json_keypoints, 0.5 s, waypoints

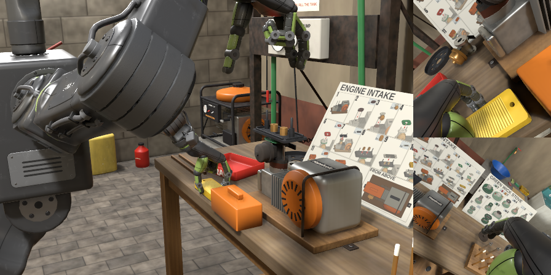R 350 -318 398, 0 0 -100, 100 0 0, 96, tips 15 -12 123, 23 106 124, 6 106 125, -10 40 67, -21 39 60. L 444 148 20, 1 0 -100, -100 -3 -1, 49, tips 15 -14 124, 23 -78 125, 6 -78 125, -10 -43 56, -22 -42 51. Base. Camera 6 -954 474, 35 90 -26, 93 -37 -4
{"right": {"points": [350.1, -318.4, 518.3, 291.9, -318.2, 398.4, 407.9, -318.3, 398.2], "thumb": [15.1, -12.3, 123.0], "index": [23.2, 105.5, 124.3], "middle": [6.1, 106.3, 125.3], "ring": [-10.1, 39.6, 66.7], "little": [-21.1, 38.7, 60.0]}, "left": {"points": [442.4, 147.5, 140.2, 409.1, 146.6, 19.9, 478.0, 148.5, 20.6], "thumb": [14.6, -13.9, 124.1], "index": [23.1, -77.9, 125.4], "middle": [6.0, -77.8, 124.9], "ring": [-10.1, -43.2, 55.8], "little": [-21.9, -41.9, 50.7]}, "base": [0.0, 0.0, 0.000]}

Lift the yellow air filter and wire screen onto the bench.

{"right": {"points": [350.6, -318.1, 518.3, 292.4, -318.1, 398.4, 408.4, -318.2, 398.2], "thumb": [14.9, -12.0, 123.1], "index": [22.6, 105.6, 124.2], "middle": [5.4, 106.3, 125.3], "ring": [-10.2, 39.7, 66.6], "little": [-21.4, 39.0, 60.6]}, "left": {"points": [443.1, 147.6, 172.6, 399.9, 146.6, 52.3, 487.8, 148.9, 52.9], "thumb": [14.5, -5.7, 124.2], "index": [23.3, -87.6, 125.4], "middle": [6.0, -88.7, 125.0], "ring": [-10.1, -42.2, 58.8], "little": [-21.9, -40.9, 53.7]}}
